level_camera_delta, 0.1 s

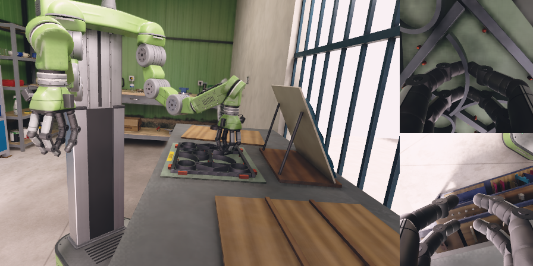R -338 188 591, 0 100 0, 28 0 96, 17, tips 18 -16 147, 18 17 147, -18 16 146, -18 -16 146. L 129 277 985, -1 100 1, 67 2 -74, 0, tips 18 7 145, 18 -7 146, -18 -8 145, -18 6 145. Base. Camera 314, 1 21 98, 100 -7 0

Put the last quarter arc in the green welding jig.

R500500500500500500499t500500500i500500500m500500500r500500500 L498507500500498500500t500468478i501545462m501543465r501457465 B500500500
